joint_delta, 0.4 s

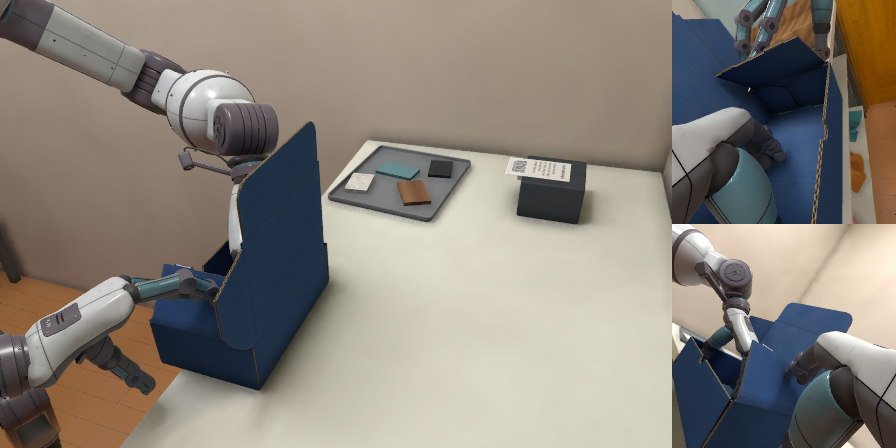R joints 83 23 -98 97 45 5 17, 579 278 889, 11 68 -72, 12 71 69, 119, tips 22 -14 152, 29 128 154, 6 130 154. L joints -2 49 16 117 64 -62 -22, 499 447 822, 2 0 -100, -87 50 -1, 90, tips 19 -2 153, 30 -111 155, 5 -113 154. Torso joints 497. Base. Camera 1113 105 1370, -65 54 -53, 66 75 -5

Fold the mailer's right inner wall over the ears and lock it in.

R685403281393442696687500t500500500i502503499m500501501 L501495492489500506491499t502498501i500499500m500501501 T498 B500500500
